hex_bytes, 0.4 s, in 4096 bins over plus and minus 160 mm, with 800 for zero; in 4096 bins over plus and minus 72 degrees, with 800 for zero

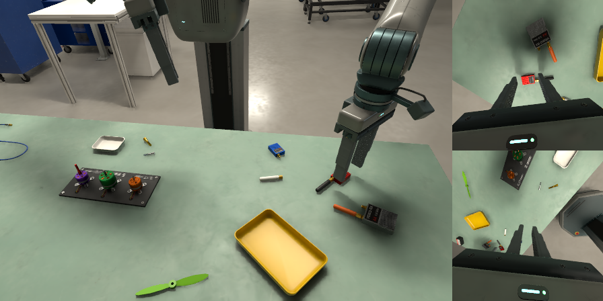R -137 264 586, 23 97 -11, -17 15 97, 24. L 253 438 449, -1 100 0, -79 0 -61, 58. Camera 481, -3 64 77, 100 5 0

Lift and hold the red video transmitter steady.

7817BB85D82E7BD97DD0C8037FB92F8047F17F28C0
